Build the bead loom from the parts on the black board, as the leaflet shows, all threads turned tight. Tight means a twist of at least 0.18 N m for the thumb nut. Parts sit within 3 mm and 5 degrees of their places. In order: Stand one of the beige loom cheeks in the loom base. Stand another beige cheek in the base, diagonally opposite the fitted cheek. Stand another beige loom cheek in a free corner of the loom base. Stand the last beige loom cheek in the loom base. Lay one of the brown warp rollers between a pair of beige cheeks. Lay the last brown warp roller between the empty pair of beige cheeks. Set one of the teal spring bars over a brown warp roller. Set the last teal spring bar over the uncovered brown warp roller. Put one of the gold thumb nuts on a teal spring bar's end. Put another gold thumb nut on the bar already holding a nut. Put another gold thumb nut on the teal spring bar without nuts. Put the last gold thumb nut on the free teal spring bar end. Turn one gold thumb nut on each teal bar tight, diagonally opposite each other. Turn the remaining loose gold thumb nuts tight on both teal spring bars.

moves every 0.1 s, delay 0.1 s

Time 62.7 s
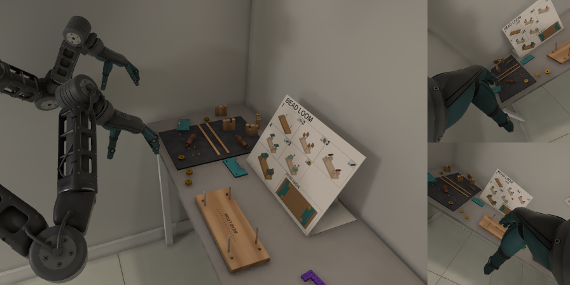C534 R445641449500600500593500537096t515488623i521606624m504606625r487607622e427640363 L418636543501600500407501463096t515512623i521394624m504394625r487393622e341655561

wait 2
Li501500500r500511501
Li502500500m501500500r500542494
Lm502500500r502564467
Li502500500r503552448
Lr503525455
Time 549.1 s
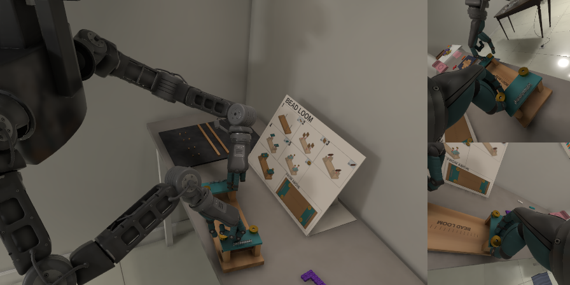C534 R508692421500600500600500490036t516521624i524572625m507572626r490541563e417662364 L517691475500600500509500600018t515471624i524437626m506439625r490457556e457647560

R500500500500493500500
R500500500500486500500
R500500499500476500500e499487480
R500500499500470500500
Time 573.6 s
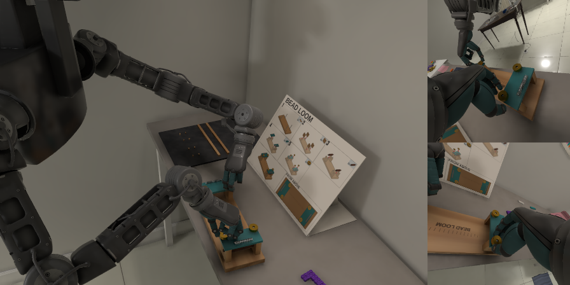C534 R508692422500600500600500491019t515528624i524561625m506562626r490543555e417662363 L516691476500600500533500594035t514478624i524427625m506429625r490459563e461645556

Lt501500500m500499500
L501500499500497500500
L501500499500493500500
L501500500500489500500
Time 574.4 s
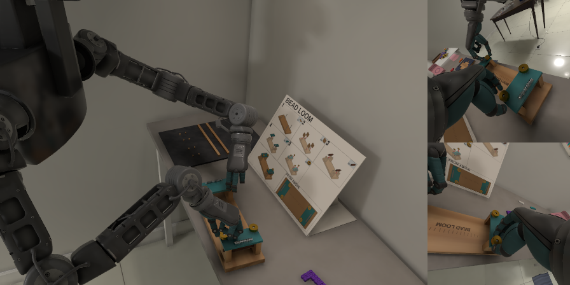C534 R508692422500600500600500491019t515528624i524561625m506562626r490543555e417662363 L517691476500600500513500599035t515478624i524428625m506428625r490460566e458646559

hold
hold
hold
L500492500
L500483500
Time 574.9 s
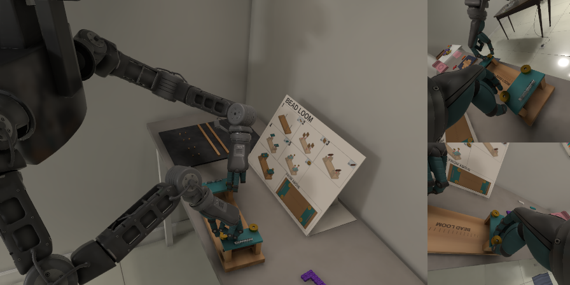C534 R508692422500600500600500491019t515528624i524561625m506562626r490543555e417662363 L517691476500600500509500600035t515478624i524428625m506428625r490460566e457646560

L501478500
L500481500
L500489500
hold
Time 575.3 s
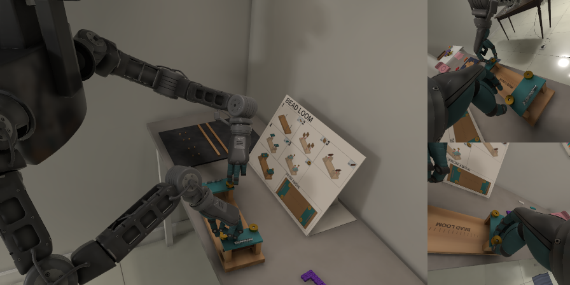C534 R508692422500600500600500491019t515528624i524561625m506562626r490543555e417662363 L517683476500600500509500600035t515478624i524428625m506428625r490460566e459644561

hold
hold
Lt500502500i500499500m500498500
hold
Rt504515496
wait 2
L497497500
L494495500
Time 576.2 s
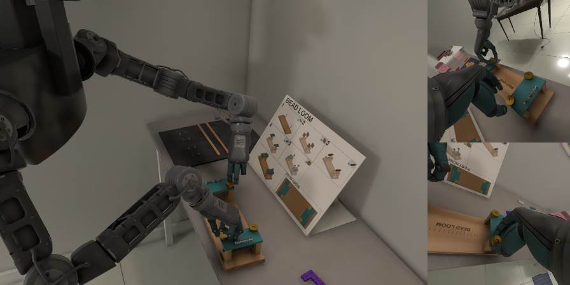C534 R508692422500600500600500491019t515528624i524561625m506562626r490543555e417662363 L516682476500600500509500600038t515480624i524427625m506426625r490460566e459644561

L494495501
L496497501
hold
hold
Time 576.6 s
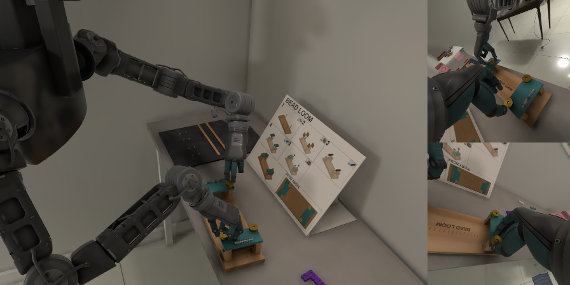C534 R508692422500600500600500491019t515528624i524561625m506562626r490543555e417662363 L515681476500600500509500600038t515480624i524427625m506426625r490460566e458643562

hold
L499507501
L498514501
L498518501
L499515500
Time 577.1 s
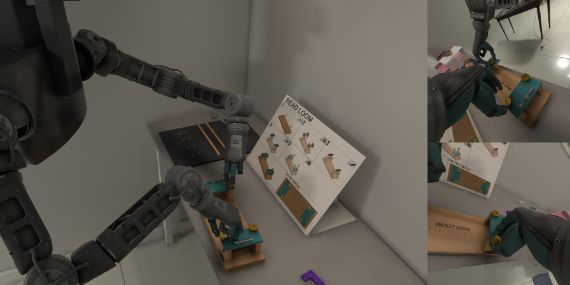C534 R508692422500600500600500491019t515528624i524561625m506562626r490543555e417662363 L514684476500600500509500600038t515480624i524427625m506426625r490460566e457645563

L500512500
L500510500
L500507500
L500504500
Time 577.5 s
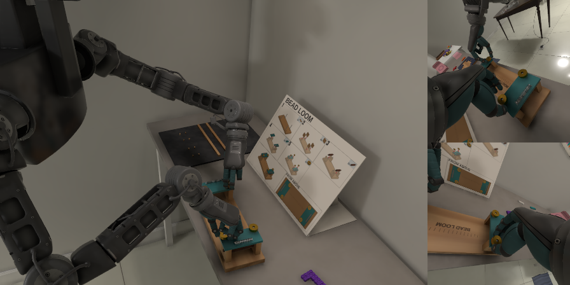C534 R508692422500600500600500491019t515528624i524561625m506562626r490543555e417662363 L514689476500600500509500600038t515480624i524427625m506426625r490460566e456646562

hold
hold
L501500499
hold
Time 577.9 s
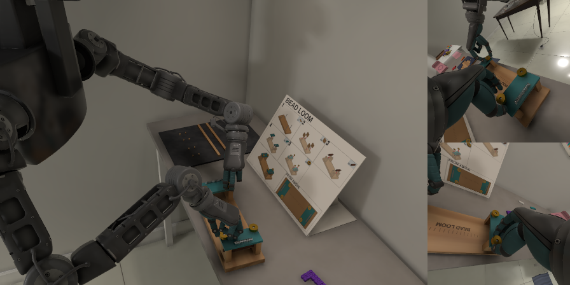C534 R508692422500600500600500491019t515528624i524561625m506562626r490543555e417662363 L514690476500600500509500600038t515480624i524427625m506426625r490460566e456646562

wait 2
L500501500t500495500i500504500m500505500
L499502500
L499502500i500504500
L500501500t500496500i500504500m500505500
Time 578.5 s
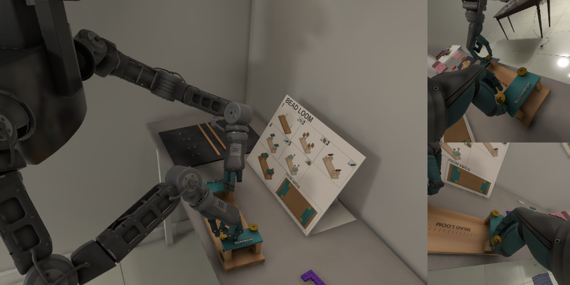C534 R508692422500600500600500491019t515528624i524561625m506562626r490543555e417662363 L514691476500600500509500600032t515477624i524430625m506430625r490460566e456647562

Li500504500m500505500
Lt500497500i500504500
Lt500501500i500504500m500505500
Li500504500m500505500
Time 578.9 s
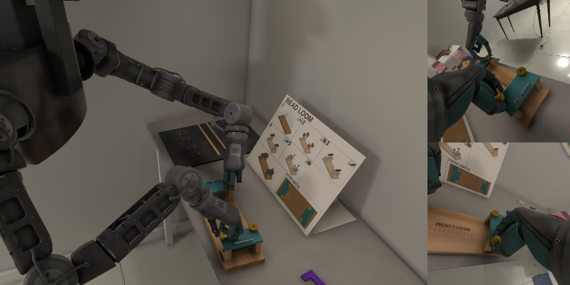C534 R508692422500600500600500491019t515528624i524561625m506562626r490543555e417662363 L514691476500600500509500600023t515474624i524435625m506436625r490460566e456647562

Li500504500
Li500504500m500499500
Li500504500
Lt500496500i499501500m500503499
Lt501493499i499502499m500505499r500500499
Lt501495499i499500499m500502499
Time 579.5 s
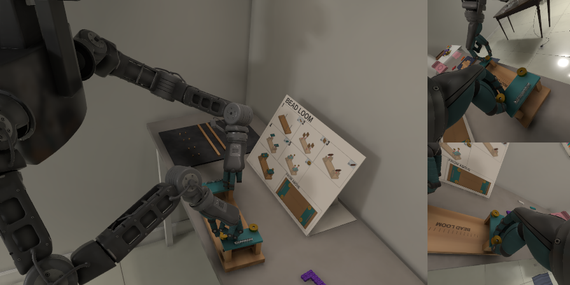C534 R508692422500600500600500491019t515528624i524561625m506562626r490543555e417662363 L514691476500600500509500600021t515474624i524439626m506438625r490460566e456647562

Lt500498500i500496500m500497500r500500501
Lt500501500i500494500m500494500r500500501
hold
Lm500496500
Lm500499500
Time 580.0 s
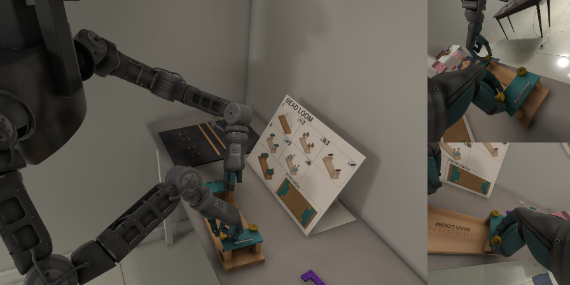C534 R508692422500600500600500491019t515528624i524561625m506562626r490543555e417662363 L514691476500600500509500600026t515474624i524433625m506433626r490460566e456647562

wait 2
Lt500495500i500505500m500505500
hold
Lt500499500i500505500m500506500
Lt500501500i500505500m500506500
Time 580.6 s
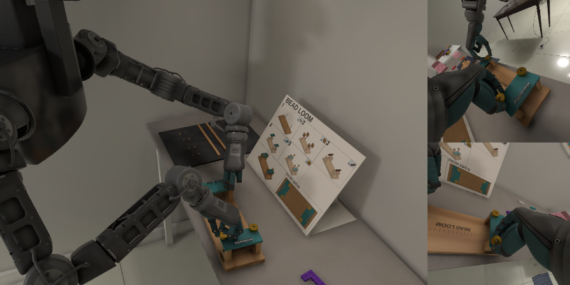C534 R508692422500600500600500491019t515528624i524561625m506562626r490543555e417662363 L514691476500600500509500600022t515473625i524436625m506436626r490460566e456647562

Lt500499500i500501500m500501500
Lt501491498i499502499m500502498r500500499
Lt501485496i499503498m500504497r500500497
Lt501483495i499506498m500506497
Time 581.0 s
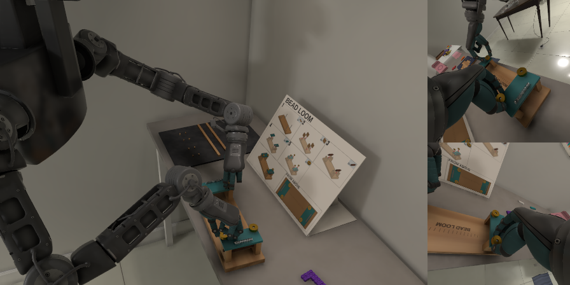C534 R508692422500600500600500491019t515528624i524561625m506562626r490543555e417662363 L514691476500600500509500600020t515473625i524438625m506438625r490460566e456647562

Lr500500497
Lm500507497r500500497
hold
Lr500500497
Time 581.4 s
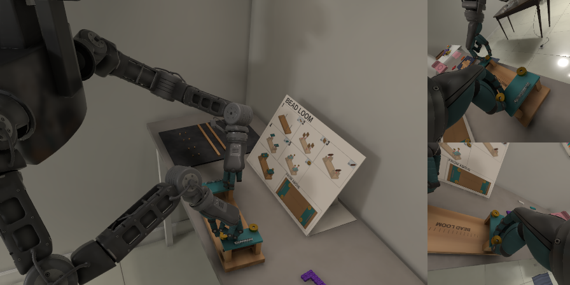C534 R508692422500600500600500491019t515528624i524561625m506562626r490543555e417662363 L514691476500600500509500600019t515471624i524438625m506438625r490460561e456647562

hold
Lr500499497
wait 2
L500500499500501500500t502478493i498510497m499510496r500499499
L500500499500503500500t503471489i498513495m499513494r500499499
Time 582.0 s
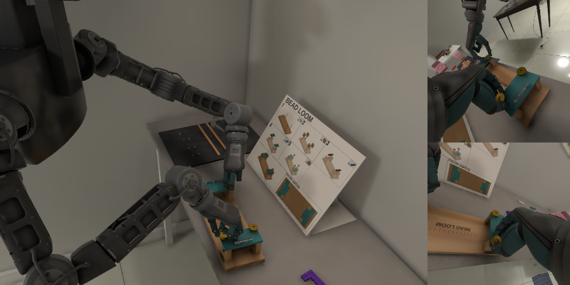C534 R508692422500600500600500491019t515528624i524561625m506562626r490543555e417662363 L514691476500600500509500600019t515471624i524438625m506438625r490459558e456647562

L500499499500504500500i498513495
L500499500500504500500t503470488i498513495m500513494r500499499
L500499500500504500500
L500499499500503500500
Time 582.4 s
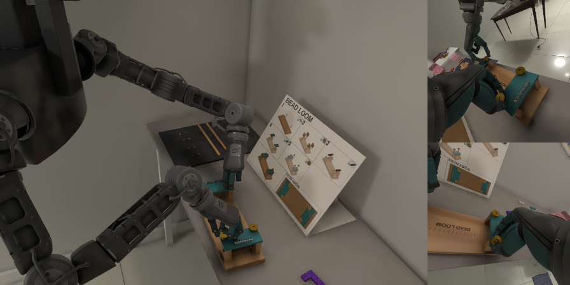C534 R508692422500600500600500491019t515528624i524561625m506562626r490543555e417662363 L514691476500600500515500599017t516471624i524439625m506438625r490457556e456646561

L500499499500504500500
L499499500500504500500
L499499500500504500500
L500500500500504500500
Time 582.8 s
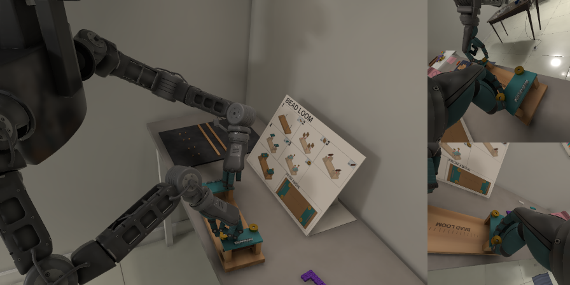C534 R508692422500600500600500491019t515528624i524561625m506562626r490543555e417662363 L514691476500600500519500598017t517471624i524439625m507439625r490457556e457646560

L500499500500504500500
L500499500500504500500t500471488i497514495
L500499499500504500500
L500499500500504500500
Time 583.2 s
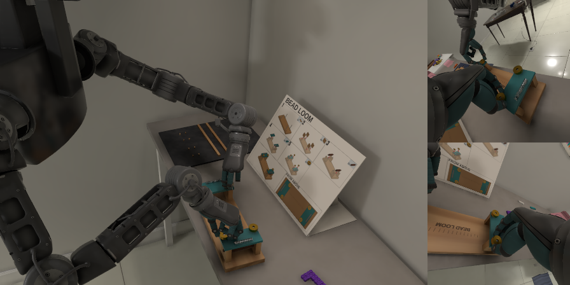C534 R508692422500600500600500491019t515528624i524561625m506562626r490543555e417662363 L514691476500600500524500597017t518470624i524438625m507439625r490457556e458646559

Lt498471489
hold
hold
L500500500500502500500
L500500500500503500500
